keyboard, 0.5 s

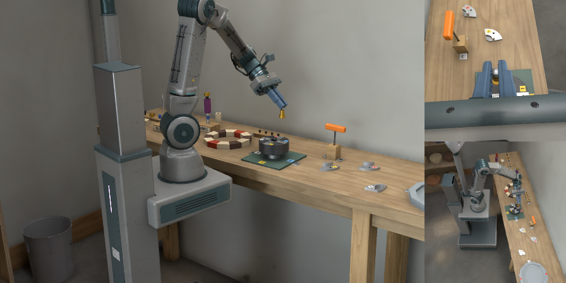R 224 518 1904, 55 68 -49, -65 -2 -76, 8. Base. Camera 720, -1 32 95, 100 4 0

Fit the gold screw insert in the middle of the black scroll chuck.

> a24 f51 w8 k1 e3 x7
